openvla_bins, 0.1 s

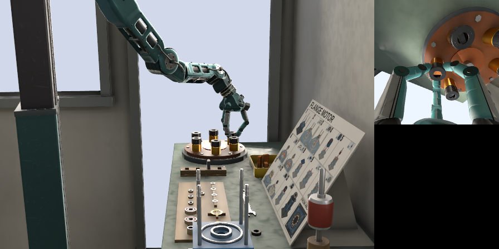R 174 34 1745, 2 97 23, -100 2 0, 29, tips 0 -21 151, 21 12 152, -20 12 152. Camera 505, -2 -97 -23

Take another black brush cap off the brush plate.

128 125 127 128 128 128 24 128 128 128 128 128 128 128 128 128
